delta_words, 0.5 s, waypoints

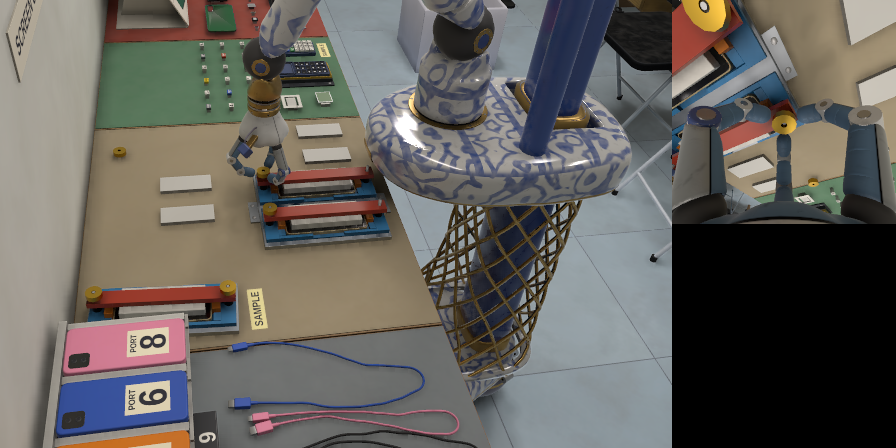R -85 841 1094, 0 100 0, -68 0 74, 33, tips 0 -25 133, 21 12 132, -21 12 132. Base. Camera 892, 4 66 75, 100 -7 0

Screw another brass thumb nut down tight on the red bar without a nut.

R left 1 near 1 ccw 67 open 1t500500500i500500500m500500500 B500500500
